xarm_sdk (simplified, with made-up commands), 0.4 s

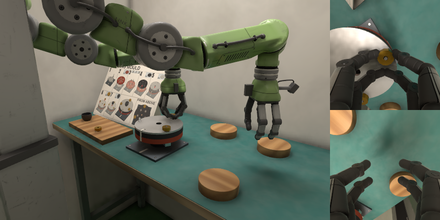R 373 -428 141, 0 0 -100, -84 -55 0, 49, tips 18 -33 147, 18 33 146, -18 33 147, -18 -32 147. L 450 -97 107, 0 1 -100, 71 -70 0, 19, tips 20 18 146, 18 -17 146, -18 -5 142, -18 5 142. Base. Camera -304 -528 406, 81 50 -30, 52 -85 -2
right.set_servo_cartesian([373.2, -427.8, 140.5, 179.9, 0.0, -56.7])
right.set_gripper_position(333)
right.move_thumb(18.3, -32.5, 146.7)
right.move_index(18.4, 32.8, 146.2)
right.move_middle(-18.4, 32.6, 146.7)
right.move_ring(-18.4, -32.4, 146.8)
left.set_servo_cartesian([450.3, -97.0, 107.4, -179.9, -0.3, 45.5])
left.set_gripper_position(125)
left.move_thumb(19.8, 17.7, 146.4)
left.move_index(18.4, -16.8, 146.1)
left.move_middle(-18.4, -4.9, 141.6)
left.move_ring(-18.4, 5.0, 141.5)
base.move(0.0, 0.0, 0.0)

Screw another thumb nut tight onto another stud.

right.set_servo_cartesian([372.2, -428.5, 140.6, 180.0, 0.0, -56.7])
right.set_gripper_position(335)
right.move_index(18.4, 33.1, 146.2)
right.move_middle(-18.4, 33.0, 146.8)
right.move_ring(-18.4, -32.8, 146.9)
left.set_servo_cartesian([449.2, -98.4, 107.8, -179.8, -0.3, 45.5])
left.set_gripper_position(20)
left.move_thumb(18.5, -11.4, 131.3)
left.move_index(21.4, 21.2, 124.1)
left.move_middle(-18.4, 20.1, 125.3)
left.move_ring(-18.4, -20.0, 125.4)
base.move(-0.1, -0.1, 0.0)
